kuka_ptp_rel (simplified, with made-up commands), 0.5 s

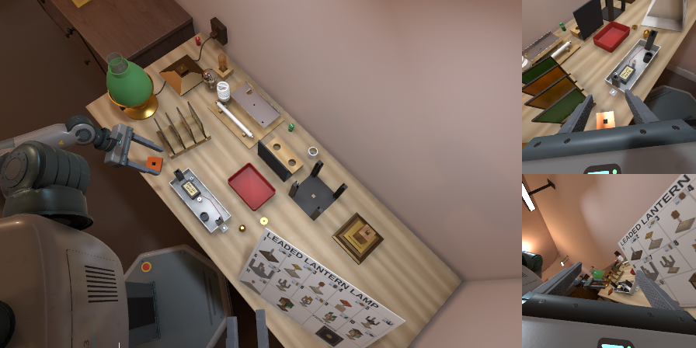R joints -15 17 3 121 -73 76 -15, 364 -84 1034, 13 99 4, 51 -3 -86, 128. L joints -66 15 42 130 -105 48 -51, 161 457 884, 62 -18 -77, -27 -96 0, 76. Torso joints 852. Base. Camera 382 -32 1927, 10 33 -94, 98 -22 3

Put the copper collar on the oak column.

R: PTP_REL {A1 -0.01, A2 0.03, A3 0.04, A4 0.07, A5 0.05, A6 0.00, A7 0.06}
L: PTP_REL {A1 6.27, A2 -6.27, A3 7.03, A4 -8.60, A5 4.89, A6 10.30, A7 -13.55}
